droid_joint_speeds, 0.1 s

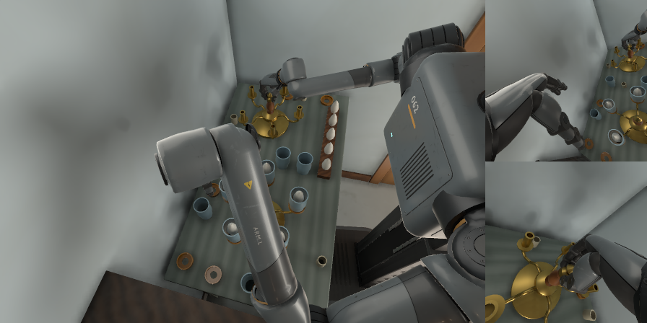R joints -23 43 -1 114 7 -65 63, 425 -486 176, 0 0 -100, 72 -69 0, 17, tips 11 29 123, 25 58 123, 6 66 125, -13 41 62. L joints 54 35 -22 113 65 -96 12, 561 48 523, 0 -1 -100, -62 78 -1, 96, tips 17 13 122, 29 -106 123, 6 -107 125, -13 -40 67. Torso joints 849. Base. Camera 394 318 1018, 12 -51 -86, -99 -8 -8

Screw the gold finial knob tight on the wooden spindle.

[0.16, -0.19, -0.07, -0.06, -0.32, -0.37, 0.39, 0.98, 0.000, 0.000, 0.000, 0.000, 0.000, 0.000, 0.000, 0.000, 0.000, 0.000, 0.000, -0.014, 0.00, 0.00, 0.00, 0.01, 0.00, 0.00, 0.00, 0.00, 0.000, 0.000, 0.000, 0.000, 0.000, 0.000, 0.000, 0.000, 0.000, 0.000, 0.000, 0.000, 0.000, 0.000, 0.000, 0.00]
